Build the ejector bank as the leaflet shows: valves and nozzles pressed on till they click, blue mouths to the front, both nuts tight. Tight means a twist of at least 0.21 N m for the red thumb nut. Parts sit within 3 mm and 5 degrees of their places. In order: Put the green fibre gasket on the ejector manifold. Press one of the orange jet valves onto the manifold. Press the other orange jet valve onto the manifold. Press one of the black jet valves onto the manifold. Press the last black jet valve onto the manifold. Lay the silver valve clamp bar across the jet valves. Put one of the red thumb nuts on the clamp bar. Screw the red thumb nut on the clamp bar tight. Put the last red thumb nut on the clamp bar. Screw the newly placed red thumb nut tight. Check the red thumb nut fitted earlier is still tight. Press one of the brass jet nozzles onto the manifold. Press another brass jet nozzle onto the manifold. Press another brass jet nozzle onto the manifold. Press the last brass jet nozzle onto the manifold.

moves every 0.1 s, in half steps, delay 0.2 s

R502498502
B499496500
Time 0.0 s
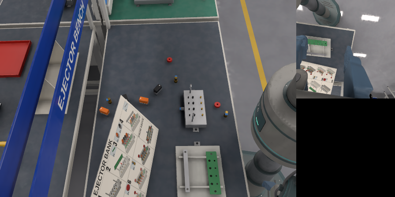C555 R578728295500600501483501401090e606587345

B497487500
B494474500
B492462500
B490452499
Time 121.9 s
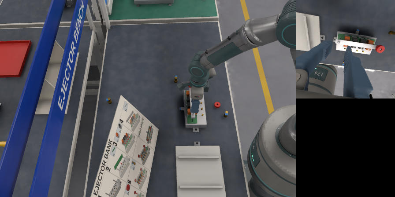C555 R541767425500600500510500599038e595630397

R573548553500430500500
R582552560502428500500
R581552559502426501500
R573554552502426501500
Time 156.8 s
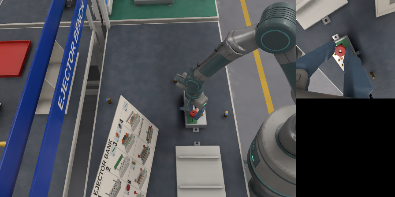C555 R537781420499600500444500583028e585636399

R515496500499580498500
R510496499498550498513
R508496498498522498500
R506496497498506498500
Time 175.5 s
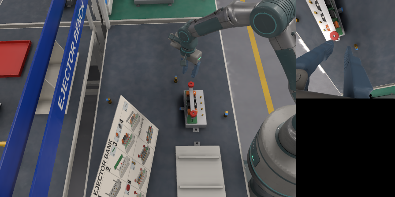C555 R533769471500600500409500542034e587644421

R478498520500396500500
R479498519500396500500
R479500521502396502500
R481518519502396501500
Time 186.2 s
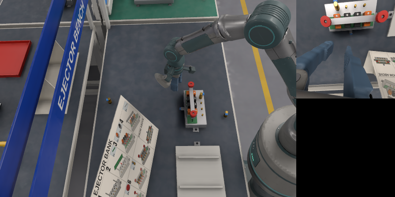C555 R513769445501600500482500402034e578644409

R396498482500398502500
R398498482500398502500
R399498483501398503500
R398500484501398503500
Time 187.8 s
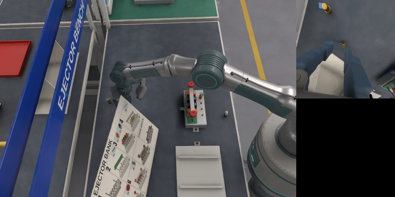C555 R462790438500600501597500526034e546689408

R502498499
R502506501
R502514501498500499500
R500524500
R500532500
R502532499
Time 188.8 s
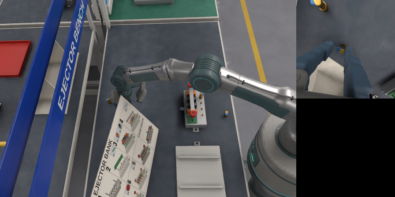C555 R462800438500600500597500526034e544696409

hold
R502498499499500502475
hold
R502498499
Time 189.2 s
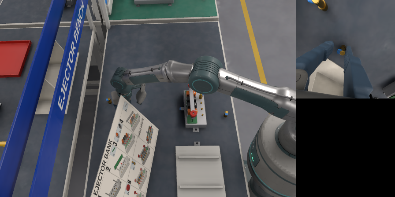C555 R461801438500600500597500526034e544697409

hold
hold
hold
R502488499
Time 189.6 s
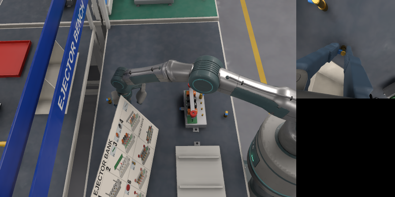C555 R461801438500600499597501526019e544697409

R505474497500504500500
R515444498500522500500
R532416496500546500500
R558400495500572498500
R583400495498592498500
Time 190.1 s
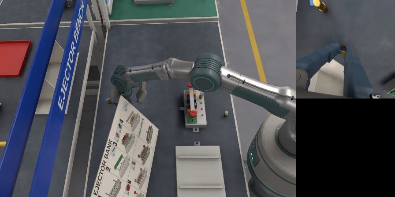C555 R463793438499600500599501514019e547685408

R598410495498600498500
R608424495497602497500
R609454492498602496500
R608480494498602497500
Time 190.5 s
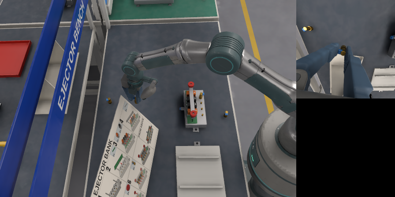C555 R481773437498600500585501448019e562659406

R607494494500602497500
R609496492499604497500
R611498492499604497500
R610498493498602498500
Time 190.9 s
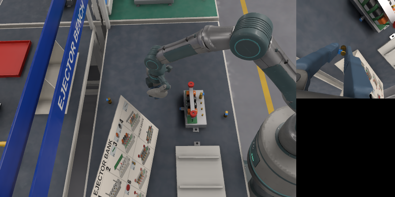C555 R504769436499600500524501403019e575644404

R608498495500602498500
R606498494499602498500
R604498494499602498500
R598500493500602497500
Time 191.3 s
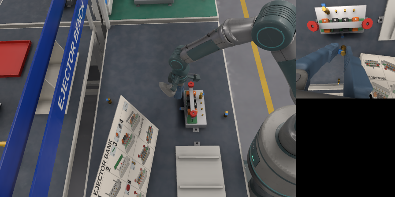C555 R528769435499600500449500414019e588635403

R580510493500600497500
R559524495499594497500
R535546497501568498500
R516564499500540498500
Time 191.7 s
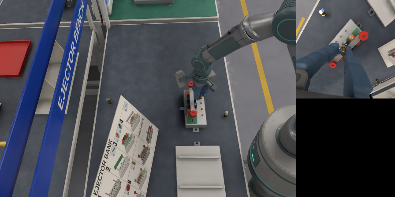C555 R547771433500600500403499474019e596631402

R506566498500520500500
R504554498
R504532498
R502514498
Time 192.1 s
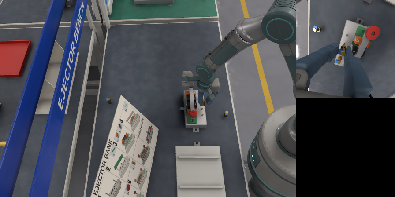C555 R550784433501600499400501502019e588637408

hold
hold
hold
hold
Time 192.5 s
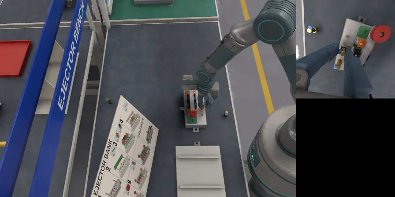C555 R550788433500600500400500501019e587638409

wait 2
R502498496502500502500
R500498494
R500498494502498502500
hold
R502500498
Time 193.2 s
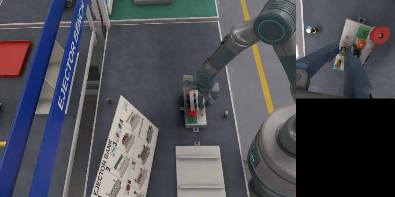C555 R550788433499600501400499501019e587638409

R502504498
R502506498
R502506498
R502508498
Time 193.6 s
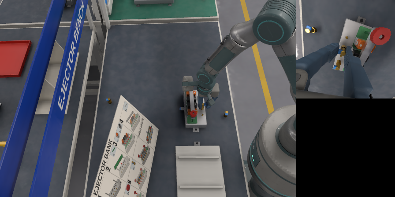C555 R550789433499600501400499500019e586639409

R502512498
R502514498
R502516498
R502518498
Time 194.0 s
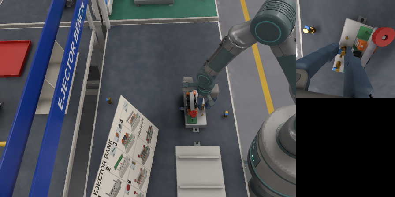C555 R550791433499600501400499500019e585640410

hold
R502506498
R500502498
R500498498
R500496498
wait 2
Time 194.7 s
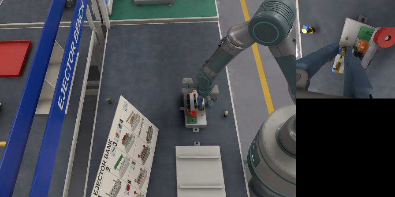C555 R550792433499600501400499500019e584641410

R500496498500502502510
R500496498500502502508
hold
hold
hold
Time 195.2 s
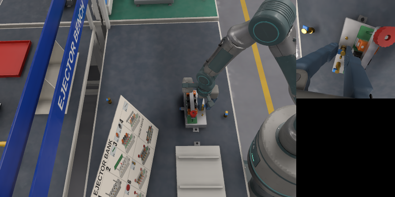C555 R550792433498600501400498501027e584640411

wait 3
R502488498
R500472496
R500444496
R502420498
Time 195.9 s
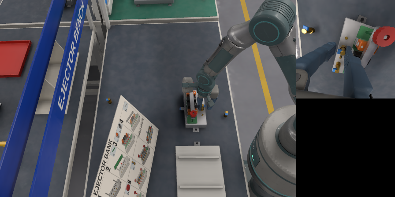C555 R550790433498600501400498501027e586639409

R504408498
R502412498
R500436498
R500464498
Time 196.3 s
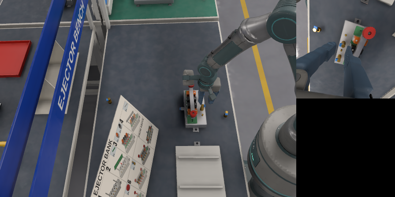C555 R550773433498600501400498501027e598630401

R500484498
hold
hold
hold
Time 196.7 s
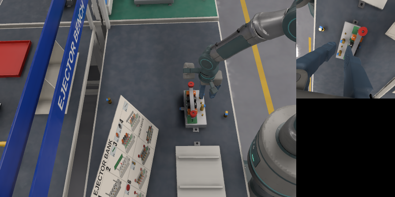C555 R550766433498600501400498501027e601628399

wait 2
R502500498e488496506
Re484490511
Re480488511
Re480488513
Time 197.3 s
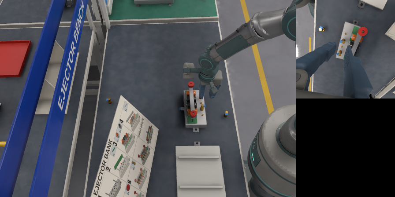C555 R550767433498600501400498501027e599627400

Re479484515
Re475484517
R502500498e473482517
Re471482519
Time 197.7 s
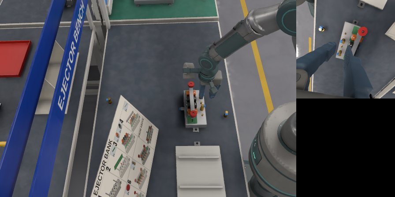C555 R550767433499600501400499501027e595623403

Re469482519
Re469482519
Re469484519
Re469484519
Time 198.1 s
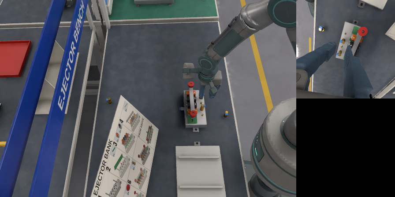C555 R550767433499600501400499501027e589619407

R502498500e469486519
Re471486519
Re471488517
Re471488517
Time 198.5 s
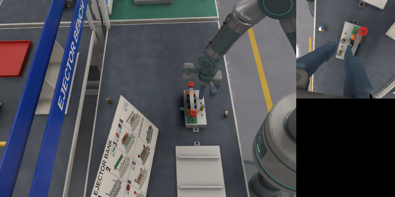C555 R550767433499600501400499501027e583615411

Re473490515
Re476492513
Re480494511
R502496498e484494509
